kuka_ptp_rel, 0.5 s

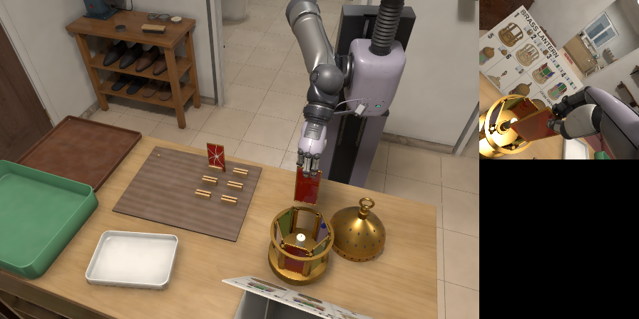R joints 160 22 17 86 128 44 -140, 588 -212 295, 10 -3 -99, 97 -22 10, 0, tips 13 34 104, 20 45 105, 6 46 105, -8 36 47. Torso joints 713. Base. Camera 1156 -276 893, -70 -12 -71, -14 99 -3

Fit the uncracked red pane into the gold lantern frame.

PTP_REL {A1 -0.85, A2 0.06, A3 -0.67, A4 3.06, A5 -1.54, A6 -2.48, A7 2.48}
GRIP(0.6)
SET_thumb({thumb_x 2.0, thumb_y 1.0, thumb_z -0.3})
